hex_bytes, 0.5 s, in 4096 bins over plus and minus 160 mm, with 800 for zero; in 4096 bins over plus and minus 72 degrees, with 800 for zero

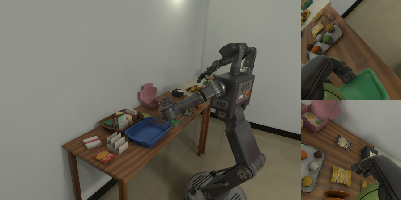R 522 515 1813, 0 100 0, -66 0 75, 96, tips 15 -12 123, 21 106 124, 4 106 125, -13 107 122, -28 104 102. L 209 758 1514, -1 100 1, -63 0 -78, 48, tips 15 -16 125, 24 -79 126, 6 -79 125, -10 -40 66, -21 -39 60. Base. Camera 830, 1 36 93, 100 -2 0

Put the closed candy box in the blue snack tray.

80080080080080080000080080080080080080080080080080080080080080080080B80784E7FF8067F213A7FE9038008076FF8098007017FD800800800800800800800800800
